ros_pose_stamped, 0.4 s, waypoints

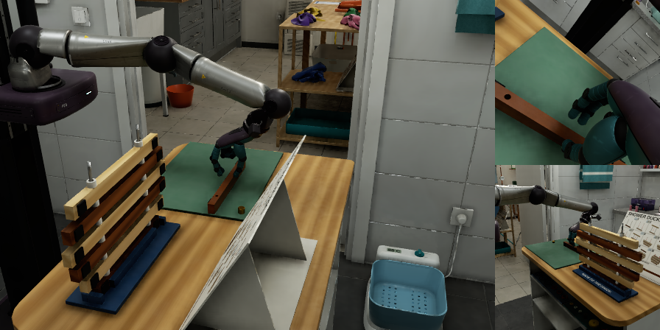R 606 23 60, -6 0 -100, -100 -1 6, 28, tips 15 26 124, 24 68 125, 6 68 125, -10 40 66, -22 39 60. Base. Camera 1011 -1160 689, -26 86 -44, 96 28 0
pose: {position: {x: 0.6058, y: 0.0231, z: 0.0600}, orientation: {x: 0.711, y: -0.702, z: -0.019, w: 0.022}}
gripper: {position: 0.0276}
thumb: {thumb_x: 0.0153, thumb_y: 0.0257, thumb_z: 0.1241}
index: {index_x: 0.0242, index_y: 0.0682, index_z: 0.1252}
middle: {middle_x: 0.0060, middle_y: 0.0684, middle_z: 0.1248}
ring: {ring_x: -0.0098, ring_y: 0.0400, ring_z: 0.0659}
little: {little_x: -0.0215, little_y: 0.0390, little_z: 0.0595}
base: {forward: 0.0000, left: 0.0000, turn_left: 0.000}

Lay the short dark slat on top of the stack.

pose: {position: {x: 0.6048, y: 0.0230, z: 0.0333}, orientation: {x: 0.708, y: -0.705, z: -0.019, w: 0.021}}
gripper: {position: 0.0280}
thumb: {thumb_x: 0.0154, thumb_y: 0.0252, thumb_z: 0.1240}
index: {index_x: 0.0242, index_y: 0.0683, index_z: 0.1252}
middle: {middle_x: 0.0067, middle_y: 0.0687, middle_z: 0.1249}
ring: {ring_x: -0.0099, ring_y: 0.0399, ring_z: 0.0659}
little: {little_x: -0.0210, little_y: 0.0394, little_z: 0.0591}
base: {forward: 0.0000, left: 0.0001, turn_left: 0.000}
